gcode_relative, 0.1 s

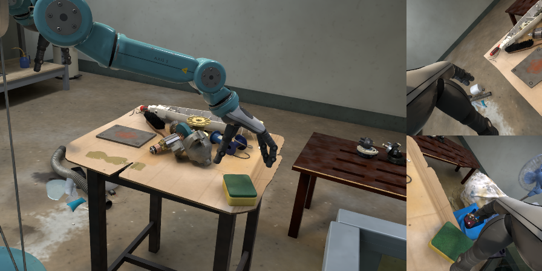R 273 -656 101, 0 0 -100, 48 -88 0, 96, tips 15 -12 123, 21 106 124, 4 106 125. L 340 -65 219, 0 0 -100, -100 0 0, 96, tips 15 12 123, 21 -106 124, 4 -106 125. Camera -490 -828 479, 87 31 -39, 37 -93 8

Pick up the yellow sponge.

T1 G91 G1 X0.2 Y-0.1 Z-0.9
T2 G91 G1 X0.0 Y-0.1 Z-1.0
